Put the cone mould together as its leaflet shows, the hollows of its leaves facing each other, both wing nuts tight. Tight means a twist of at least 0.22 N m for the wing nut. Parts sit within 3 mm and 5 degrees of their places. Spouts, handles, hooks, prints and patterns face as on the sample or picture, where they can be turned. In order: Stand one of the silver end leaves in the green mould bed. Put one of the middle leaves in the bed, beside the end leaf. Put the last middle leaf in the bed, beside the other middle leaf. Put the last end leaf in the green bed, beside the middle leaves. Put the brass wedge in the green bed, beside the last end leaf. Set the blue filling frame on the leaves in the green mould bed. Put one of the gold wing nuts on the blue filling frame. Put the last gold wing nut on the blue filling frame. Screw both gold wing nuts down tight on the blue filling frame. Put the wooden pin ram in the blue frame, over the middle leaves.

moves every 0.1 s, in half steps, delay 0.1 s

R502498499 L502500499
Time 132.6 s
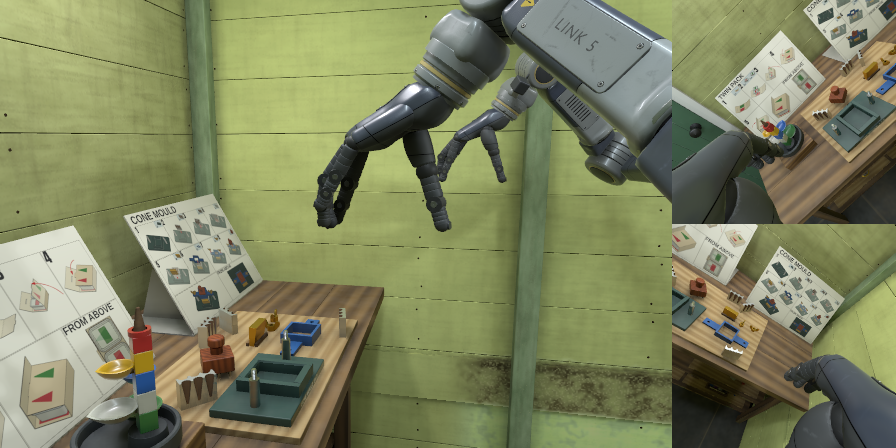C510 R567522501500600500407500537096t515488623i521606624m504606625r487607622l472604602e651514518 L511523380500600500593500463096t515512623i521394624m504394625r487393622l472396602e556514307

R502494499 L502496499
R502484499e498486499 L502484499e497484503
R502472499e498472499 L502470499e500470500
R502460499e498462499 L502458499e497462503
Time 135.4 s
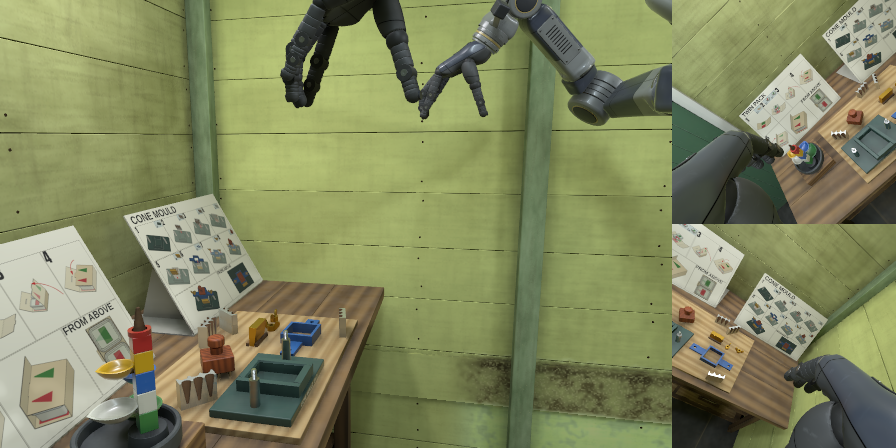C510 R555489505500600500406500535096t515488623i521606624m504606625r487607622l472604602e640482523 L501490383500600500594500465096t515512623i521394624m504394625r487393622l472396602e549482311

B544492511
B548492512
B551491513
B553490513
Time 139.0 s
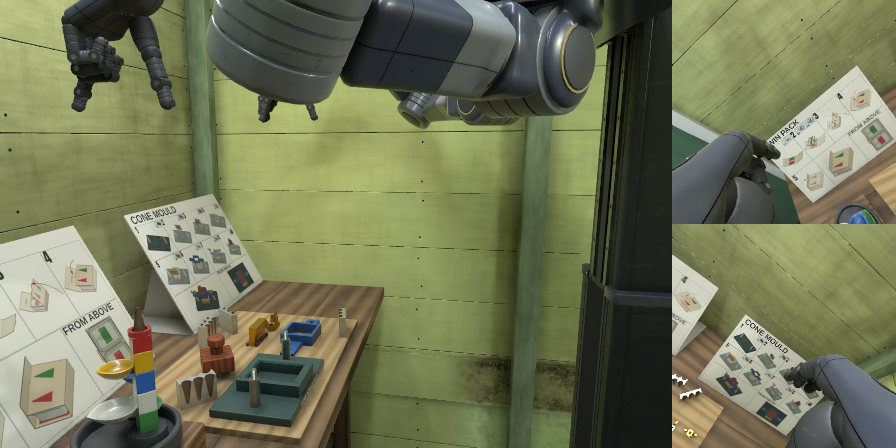C510 R471489527500600500402500522096t515488623i521606624m504606625r487607622l472604602e551482558 L435490399500600500598500478072t515512623i516395624m506456575r490460567l478461561e491482335

Ri496500500m500456485r500458494l502476507 Ll501500499
Ri495500500m502444462r502436467l506446496
Rm502458456r503448447l507438468
Ri498500500m502481468r502475456l504461454
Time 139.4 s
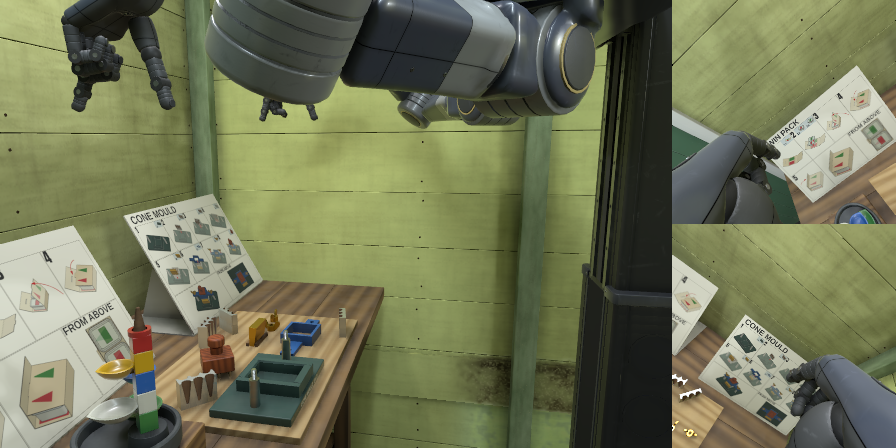C510 R471489527500600500402500522076t515488623i517605624m505553601r488551604l476564606e551482558 L435490399500600500598500478072t515512623i516395624m506456574r490460566l479461560e491482335

Rl502488462
Rm500498493
Rt500501500i499499500m500500495r500501495l501500494
R501502498t500509501i499491501l500500498
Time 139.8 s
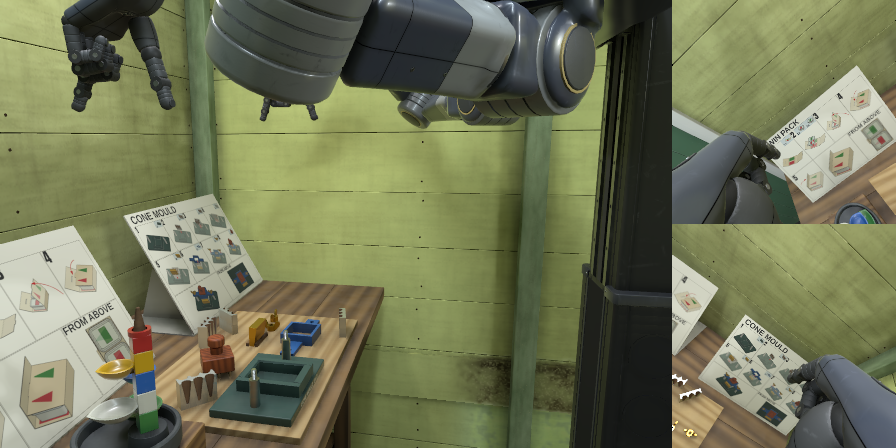C510 R471489527500600500402500522071t515488623i516605624m506543577r490539571l479539561e551482558 L435490399500600500598500478072t515512623i516395624m506456574r490460566l479461560e491482335

R499506498t500513501i500489501
R497514495500504500500t500508501i500492501
R496524493500506500500t500506500i500494500
R490536491500506500500t500504501i500496501
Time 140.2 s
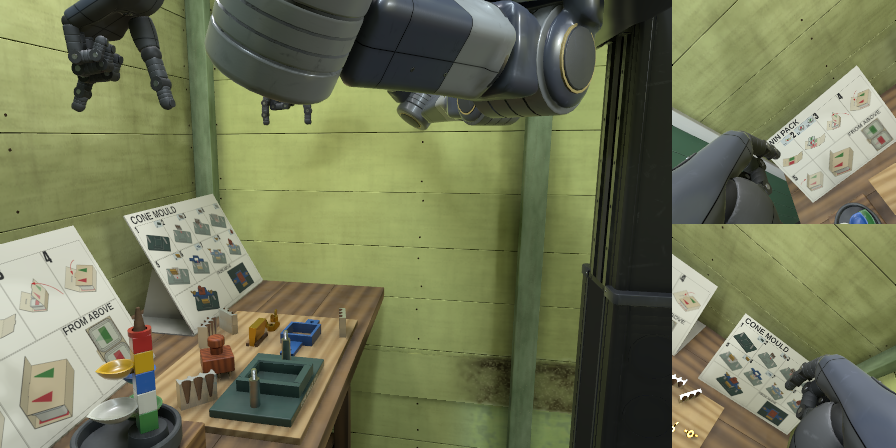C510 R471492527500600500403500524055t515499624i515594625m506544574r490540567l478539560e551483558 L435490399500600500598500478072t515512623i516395624m506456574r490460566l479461560e491482335

R487546488500508500500t500509501i500491501m500500498r500500498l501500498
R483556485500510500500t500504500i500497500m501500500r500500499l501500500
R479564484500512500500t500509500i500491500m500500498r500500498l500500499e485528494
R475572483499514502500t500497499i500503499m500500501r500500501l500500501e484526492
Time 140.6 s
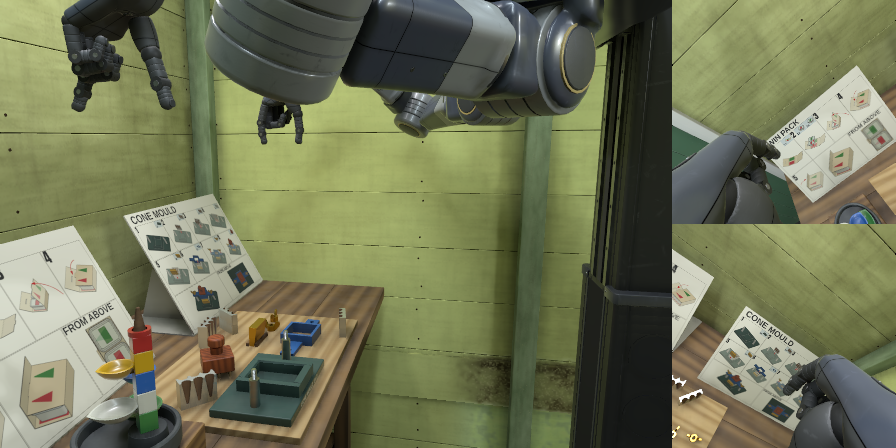C510 R467503524501600500405501530044t515506625i515587626m506544573r490540565l479539559e549488557 L435490399500600500598500478072t515512623i516395624m506456574r490460566l479461560e491482335

R476576481501516502500e484532492
R476576481502516501500r500500501e476532488
R476576481500514500500e475534485
R476578481500514500500e475536483
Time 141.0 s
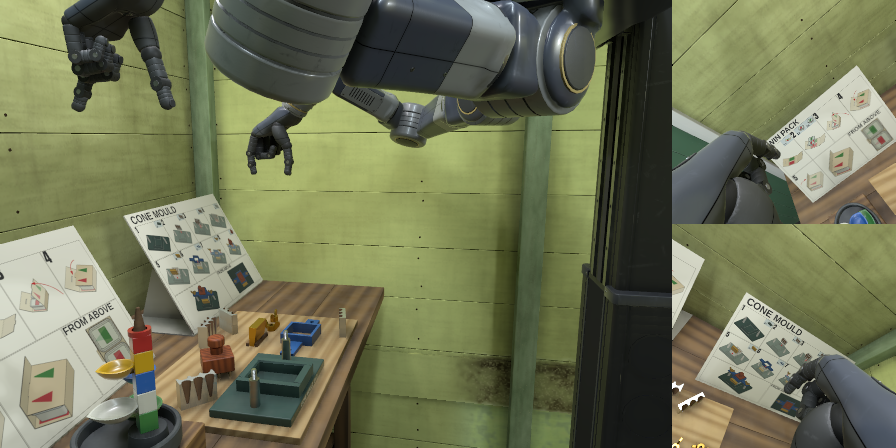C510 R461520520500600500409500541048t515503624i515590625m506544574r490540566l479539560e545495555 L435490399500600500598500478072t515512623i516395624m506456574r490460566l479461560e491482335

R476578481500514500500e474536481
R476576481499516502500e473534478
R476576481499516502500e471534476
R475578483502514501500e472534474
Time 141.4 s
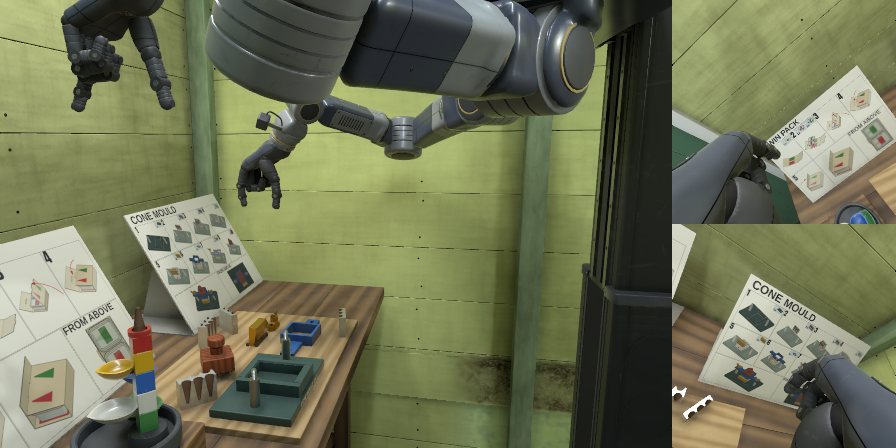C510 R455538516500600499414500551049t515503624i515590625m506544574r490540566l479539560e540502551 L434490399500600500598500478072t515512623i516395624m506456574r490460566l479461560e491482334

R475578483502514501500e470534471
R476578481500514500500e471534470
R476578481500514500500e471534468
R474576481499516502500e474532466
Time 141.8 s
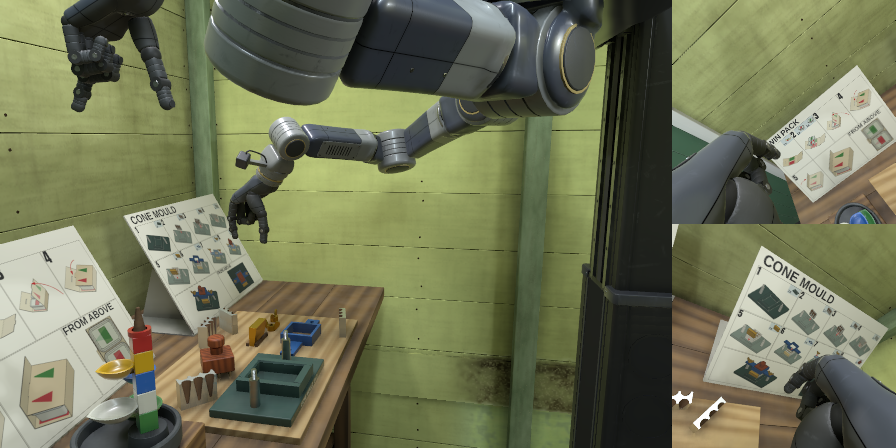C510 R449556512501600500420501560049t515503624i515590625m506544574r490540566l479539560e534510545 L434490399500600500598500478072t515512623i516395624m506456574r490460566l479461560e491482334

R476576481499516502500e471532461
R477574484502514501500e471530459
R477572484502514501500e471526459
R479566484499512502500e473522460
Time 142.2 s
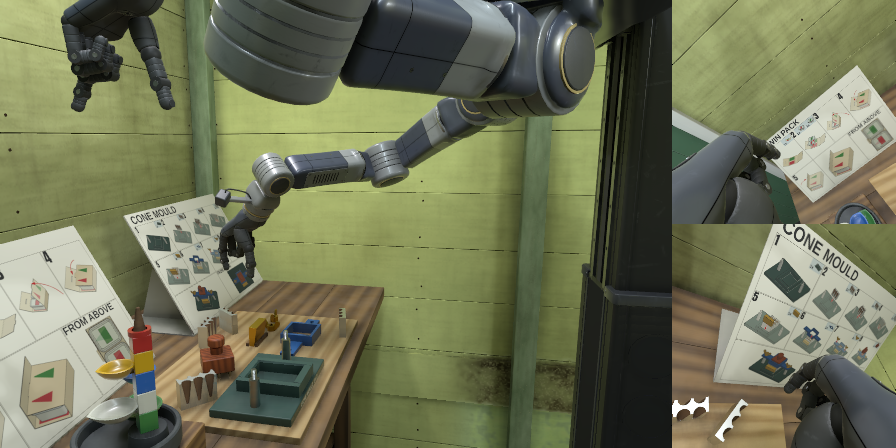C510 R443573508501600500428500569049t515503624i515590625m506544574r490540566l479539560e528517537 L434490399500600500598500478072t515512623i516395624m506456574r490460566l479461560e491482334

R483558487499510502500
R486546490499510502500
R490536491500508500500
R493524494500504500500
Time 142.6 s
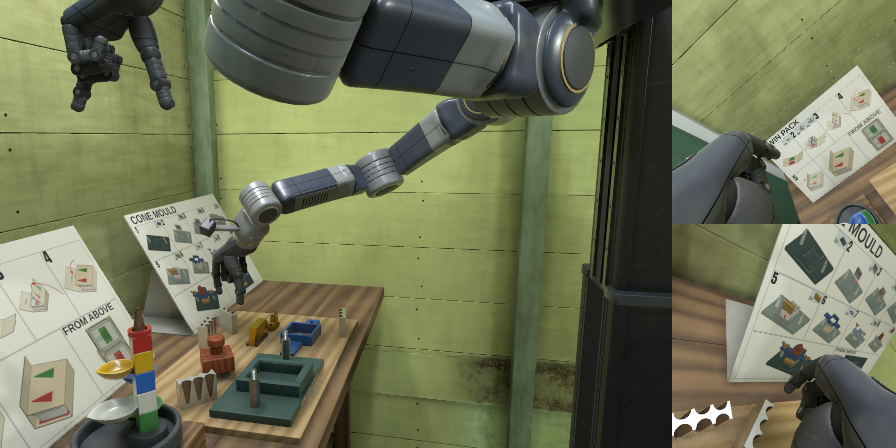C510 R439585505500600500434500575049t515503624i515590625m506544574r490540566l479539560e523522529 L434490399500600500598500478072t515512623i516395624m506456574r490460566l479461560e491482334

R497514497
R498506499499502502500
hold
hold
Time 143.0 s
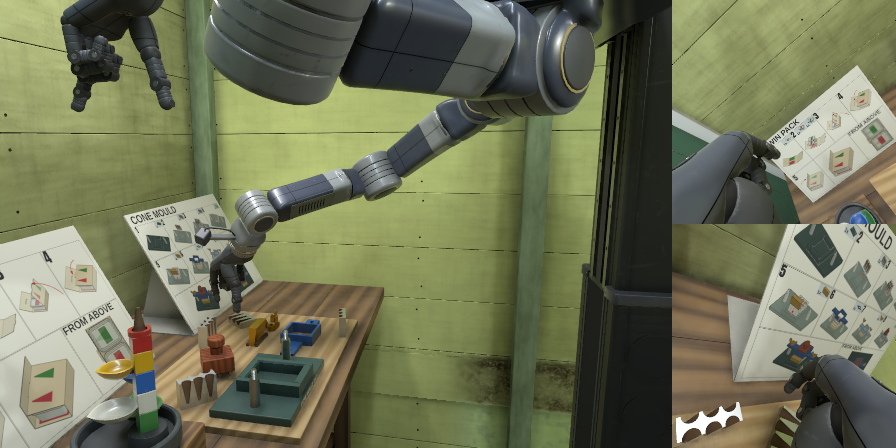C510 R437589505500600500435500576049t515503624i515590625m506544574r490540566l479539560e522523526 L434490399500600500598500478072t515512623i516395624m506456574r490460566l479461560e491482334

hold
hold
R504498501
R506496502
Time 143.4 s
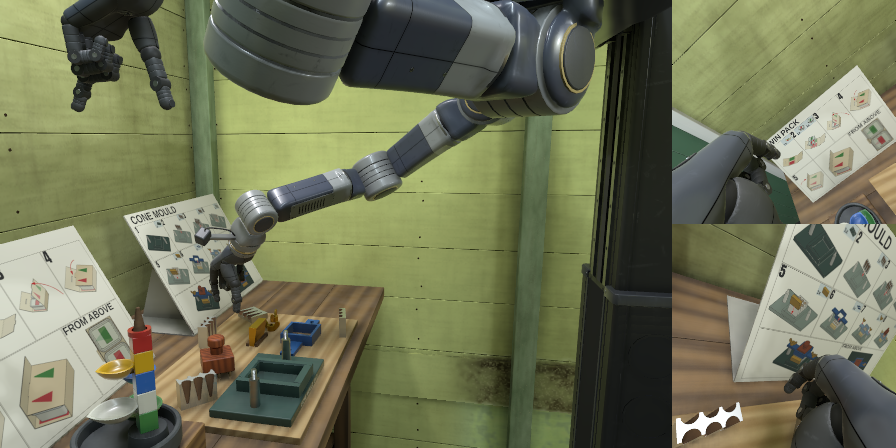C510 R437589505500600500435500576049t515503624i515590625m506544574r490540566l479539560e522523526 L434490399500600500598500478072t515512623i516395624m506456574r490460566l479461560e491482334

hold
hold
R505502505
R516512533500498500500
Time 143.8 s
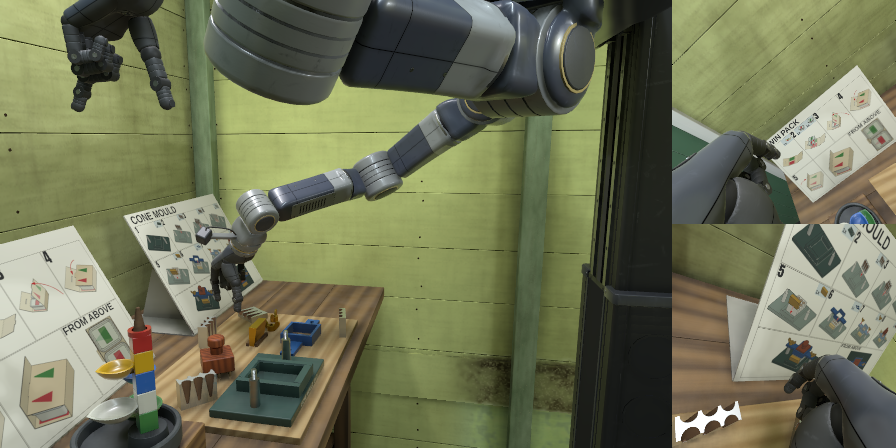C510 R438588505500600500435500576049t515503624i515590625m506544574r490540566l479539560e522523526 L435490399500600500598500478072t515512623i516395624m506456574r490460566l479461560e491482334

R529522562e538506535
R536528576499496502500e547506541
R533526571 L503498503
R522516543500498500500
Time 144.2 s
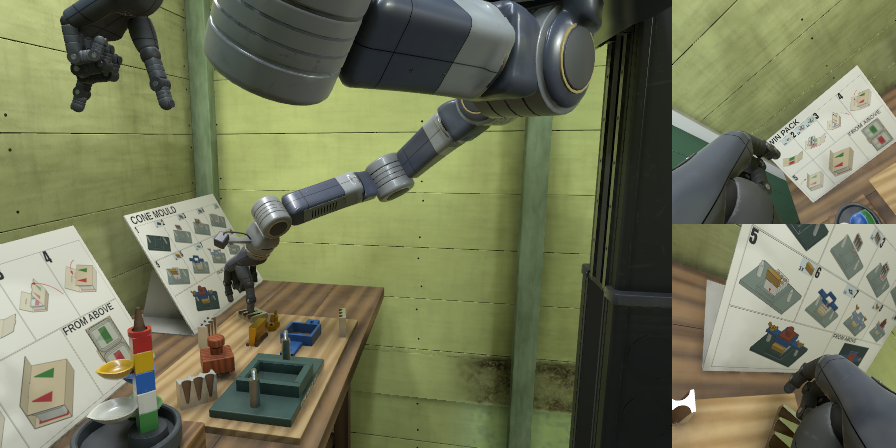C510 R443594518499600500434500575049t515503624i515590625m506544574r490540566l479539560e530524533 L434490399500600500598500478072t515512623i516395624m506456574r490460566l479461560e491482334

hold
hold
R501498498
hold
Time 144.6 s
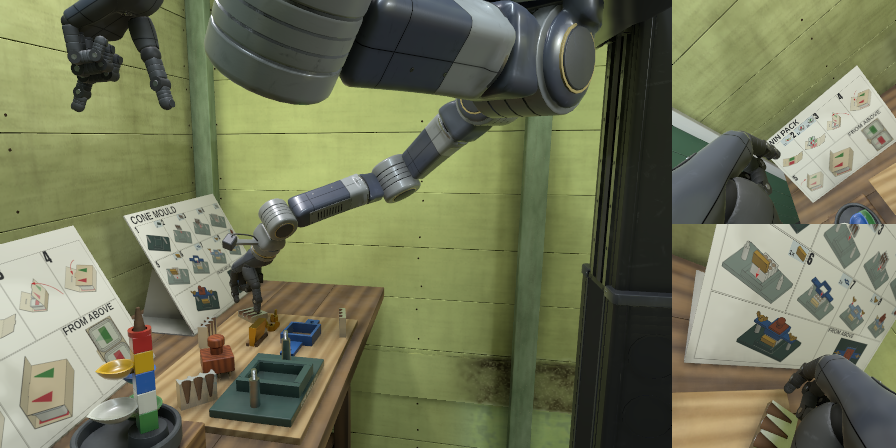C510 R445595521499600500433500574049t515503624i515590625m506544574r490540566l479539560e533525535 L434490399500600500598500478072t515512623i516395624m506456574r490460566l479461560e491482335

hold
R503506503
R501516502
R502522501
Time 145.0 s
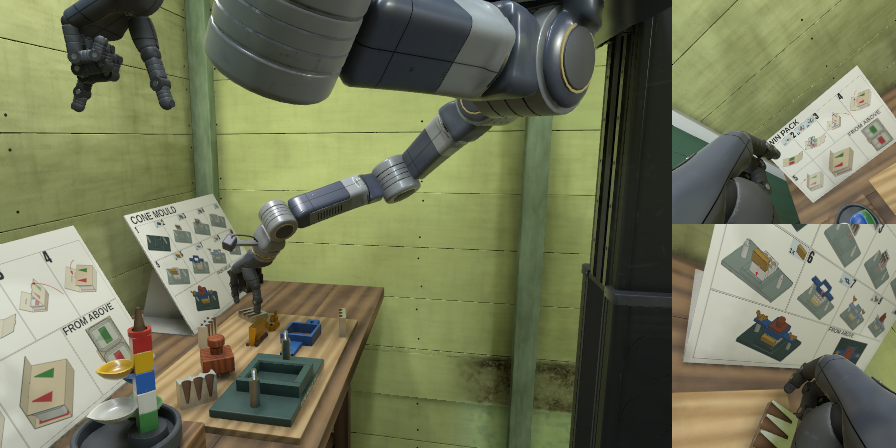C510 R445596522499600500433500574049t515503624i515590625m506544574r490540566l479539560e533526535 L434490399500600500598500478072t515512623i516395624m506456574r490460566l479461560e491482335

R502522499t500506500i500494500
R502520499
R502516501t500506500i500494500
R502510501t500505500i500494500
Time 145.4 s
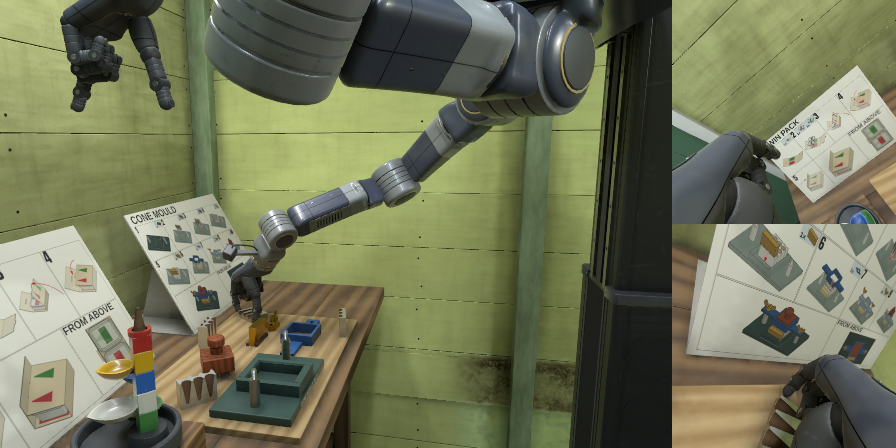C510 R445601522500600500433500574042t515507624i515585625m506544574r490540566l479539560e533528533 L434490399500600500598500478072t515512623i516395624m506456574r490460566l479461560e491482335

R502504501t500505500i500494500
R502502501i500494500
Rt500500501
Rt500505500
Rt500512499i501490499m500500497r500500497l500500498
R504500499t501519498i502484498l501500497
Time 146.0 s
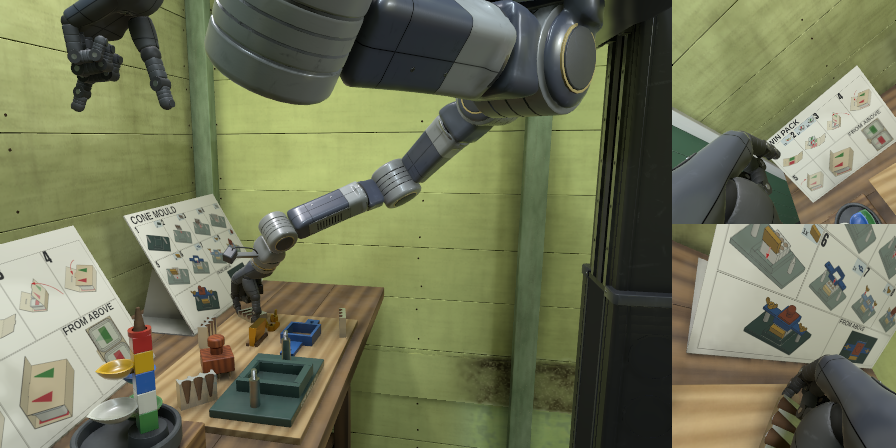C510 R445602522499600500433500574038t515509625i515580625m506544574r490540566l479539560e533528532 L434490399500600500598500478072t515512623i516395624m506456574r490460566l479461560e491482335

R504496499i502483498m500500497r500500497
R502488501t501519498i502481498m500500497r500500497l501501497
R502478501m500500497r500500497
R502468501m500500497r500500497l500500498e497484512
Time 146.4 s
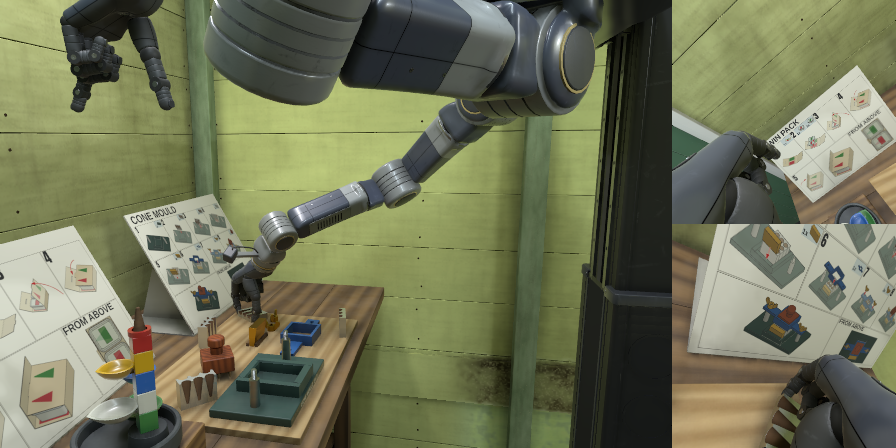C510 R445601522499600500433500574035t515511624i515580625m506544570r490540563l479539556e533528533 L434490399500600500598500478072t515512623i516395624m506456574r490460566l479461560e491482335

R502460501i501482497m500500497r500500497l500500498
R502454501
R502454499m500500497r500501497l500501498
R502462501
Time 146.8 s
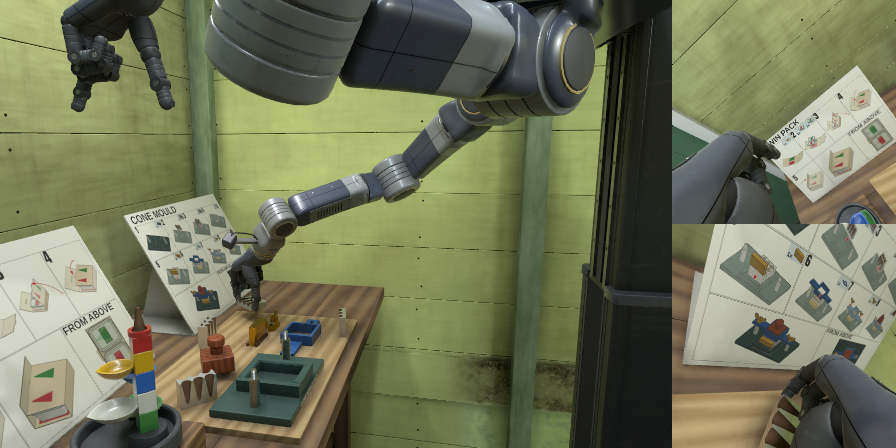C510 R445593522499600500433500574035t515511624i515579625m506544567r490540559l479540554e534525536 L434490399500600500598500478072t515512623i516395624m506456574r490460566l479461560e491482335

R502470501m500500497l500501498
R502482499
Rm500501498r500501499l500501499
hold
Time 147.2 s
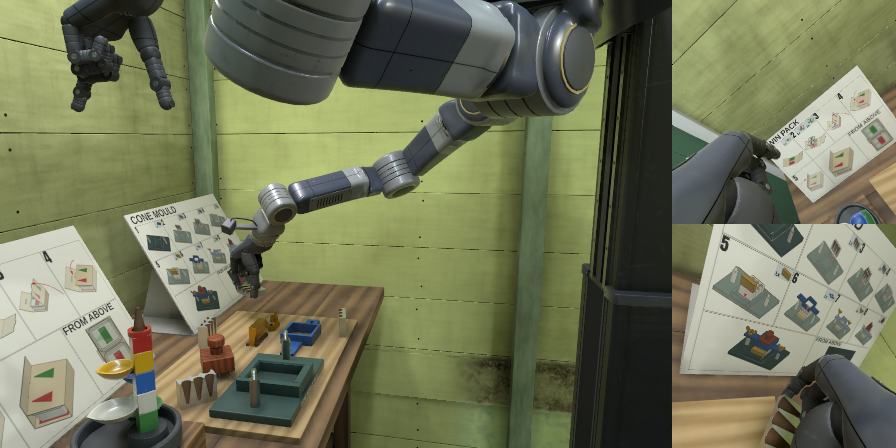C510 R445587522499600500433500574036t515511624i515579625m506544564r490541557l478541552e534523537 L434490399500600500598500478072t515512623i516395624m506456574r490460566l479461560e491482335

hold
R502496501t501515498i501487498r499501499
R502492499t501511499i501490499
R504484491499504502500t501509499i501492499r500502499
R508478477497508505500t500507500i501493500m500500501r500501500e496494501
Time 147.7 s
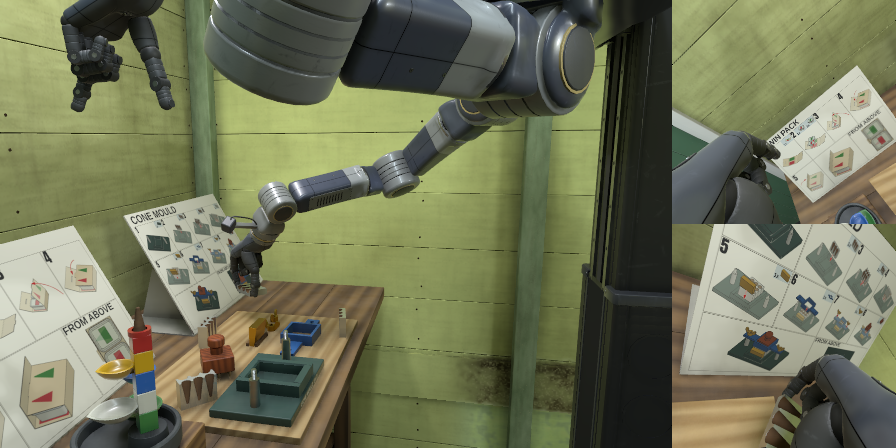C510 R445586521499600500433500575036t515511624i514580625m506545563r490542556l478542551e534523537 L434490399500600500598500478072t515512623i516395624m506456574r490460566l479461560e491482335

R516470457494514509500t500506500i501494500m500500502r500500501l501500501
R521464437491522512500i501495500m500499503r500499502l501499502
R526466416490528516500t500505500m500499503r500499503
R530472402489534520500m500499503r500499503l500499502e481528462
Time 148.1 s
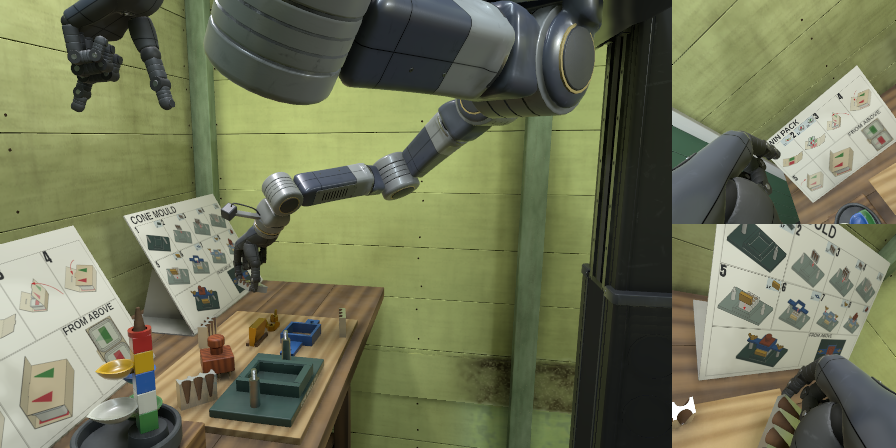C510 R448579510491599495444499583037t515511624i515581626m506544565r490542557l479541552e533524536 L434490399500600500598500478072t515512623i516395624m506456574r490460566l479461560e491482335

R532484397488536522500t500504500i500496500m500500503l500499502e478530451
R532494395490536522500r500499502l500499502e475534439
R533500393492536523500m500500502e471534428
R533502393491538525500r500500502l501500501e470532420
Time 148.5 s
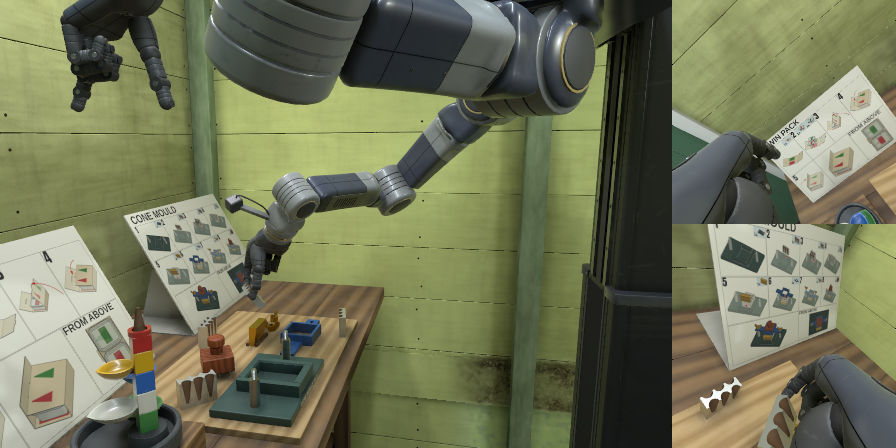C510 R454576487472596492469499595037t515510625i515581626m506544568r490541560l478540555e529531526 L434490399500600500598500478072t515512623i516395624m506456574r490460566l479461560e491481335

R533502393493538525500l501500501e470526411
R534502395498536524500m500500501e468520403
R532504395500536525500e470512395
R530506396500534525500l500500501e483512386
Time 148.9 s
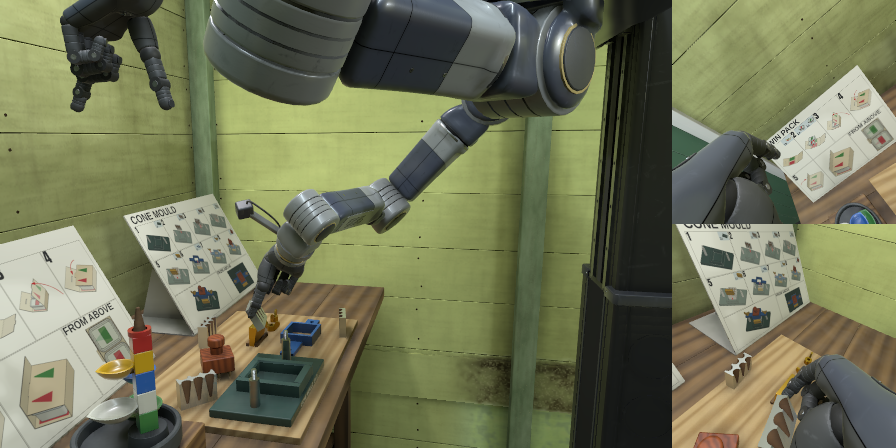C510 R460576463453588500497499600037t515510625i515581626m506544569r490541562l479540556e523537506 L434490399500600500598500478072t515512623i516395624m506456574r490460566l479461560e491482335

R523506419499526520500e508520401
R517504444498516514500e537536415
R515506460499512510500e547536425
R515508469500512508500e533520438
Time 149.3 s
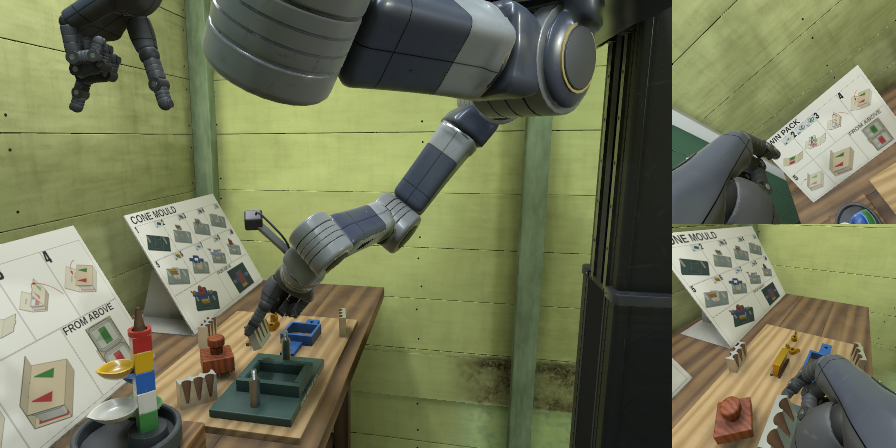C510 R464578447443582509516500599037t515510625i515581626m506544570r490541562l479540557e525542484 L434491398500600500598500478072t515512623i516395624m506456574r490460566l479461560e491481335

R509506473500510506500e514504454
R507504481501506504500e506500469
R504500491
R502500499499500502500
